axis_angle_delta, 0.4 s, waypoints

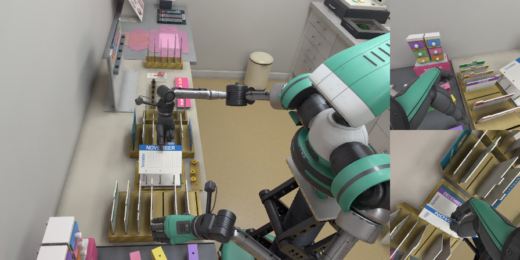R 553 -255 123, 6 77 -64, -6 -63 -77, 0, tips 14 39 124, 23 52 125, 6 53 126, -10 43 56, -22 42 51. L 547 114 171, 0 -56 -83, -100 0 -1, 96, tips 15 12 123, 21 -106 124, 4 -106 125, -13 -107 122, -28 -104 102. Base. Camera 640 632 1001, -18 -73 -65, -98 16 9

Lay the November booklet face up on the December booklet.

right position: 0.0 -1.1 -5.5; rotation: 0.00 0.10 0.99 1.1; thumb: 0.3 1.7 -0.7; index: -0.1 -0.8 -0.3; middle: 0.0 -0.8 -0.4; ring: 0.0 0.0 0.0; little: 0.0 0.0 0.0
left position: 0.0 0.0 0.0
base: 0.0 0.0 0.0
